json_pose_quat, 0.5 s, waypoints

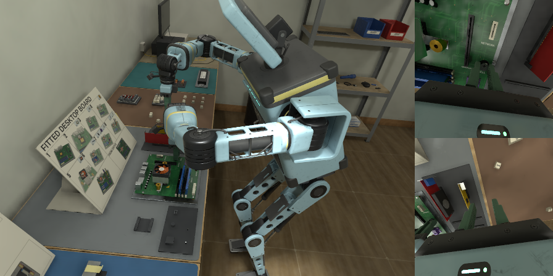R 474 -275 131, 0 0 -100, -21 -98 0, 36. L 445 -13 37, 0 1 -100, -21 -98 -1, 18. Base. Camera 492 896 764, -15 -81 -57, -99 14 7
{"right": {"position": [0.474, -0.275, 0.131], "rotation": [0.000, 0.995, -0.104, -0.001], "gripper": 0.036}, "left": {"position": [0.445, -0.013, 0.037], "rotation": [0.004, -0.995, 0.104, -0.001], "gripper": 0.018}, "base": [0.000, 0.000, 0.000]}

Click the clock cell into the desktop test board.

{"left": {"position": [0.444, -0.014, 0.035], "rotation": [0.004, -0.994, 0.106, 0.003], "gripper": 0.033}}
